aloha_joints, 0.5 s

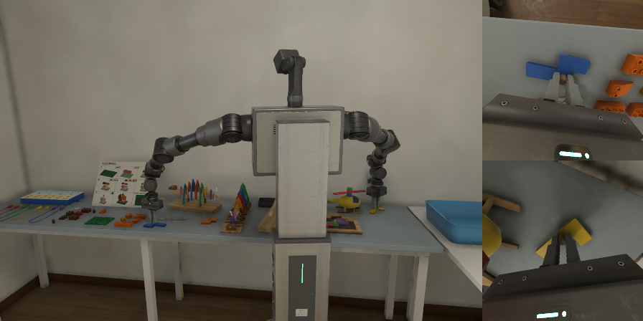R joints 68 46 -110 48 -53 11 77, 522 -559 768, 0 0 -100, 35 -93 0, 13. L joints 53 65 -94 45 -51 14 57, 373 716 768, 0 0 -100, 32 95 0, 13. Torso joints 814. Base. Camera -1293 215 1450, 98 1 -21, 0 -100 -2
[0.925, 1.136, -1.645, 0.791, -0.896, 0.249, 0.998, 0.12, 1.193, 0.805, -1.925, 0.830, -0.919, 0.201, 1.349, 0.11, 0.814, 0.000, 0.000, 0.000]

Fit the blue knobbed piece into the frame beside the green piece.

[1.010, 1.250, -1.616, 1.018, -0.984, 0.146, 0.998, 0.00, 1.303, 0.882, -1.959, 0.991, -0.973, 0.166, 1.402, 0.00, 0.813, 0.000, 0.000, 0.000]
